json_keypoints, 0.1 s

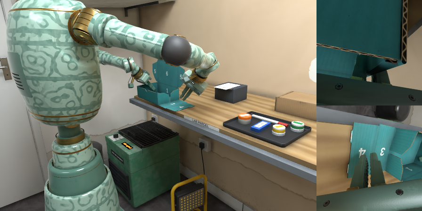R 442 -304 79, -6 61 -79, -29 74 60, 6. L 528 28 53, 66 -9 -74, 14 99 0, 9. Base. Camera -337 -1040 396, 61 73 -31, 75 -66 -5
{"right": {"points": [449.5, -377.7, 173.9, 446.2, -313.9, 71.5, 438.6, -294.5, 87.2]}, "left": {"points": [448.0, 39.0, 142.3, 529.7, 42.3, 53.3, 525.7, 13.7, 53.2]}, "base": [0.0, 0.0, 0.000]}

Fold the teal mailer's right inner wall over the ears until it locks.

{"right": {"points": [431.7, -421.2, 136.0, 437.2, -342.2, 45.3, 436.5, -328.2, 59.7]}, "left": {"points": [448.8, 38.9, 139.5, 529.4, 38.0, 50.1, 526.6, 18.2, 49.9]}}
